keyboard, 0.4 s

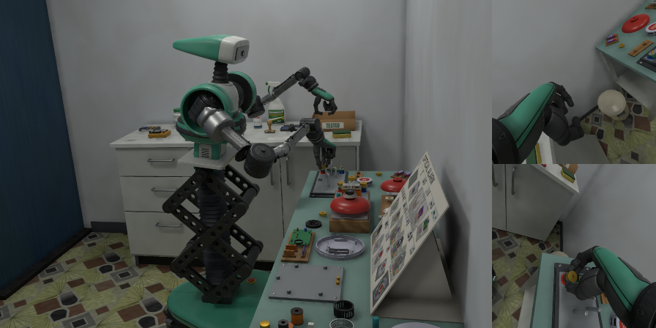R 276 602 2006, 0 100 0, 64 0 77, 20, tips 16 31 124, 24 65 125, 7 67 125, -10 40 61, -21 40 55. L 338 455 2307, 0 100 0, -95 0 32, 12, tips 18 -28 106, 18 -66 108, 6 -43 74, -10 -40 66, -22 -39 59. Base. Camera 648, -2 28 96, 100 7 0

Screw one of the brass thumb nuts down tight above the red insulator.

R> d2 f1 s1 k1 q49 x1 thumb -1 2 0 index 0 2 0 middle 0 -3 0 ring 0 0 5 little 0 -1 4
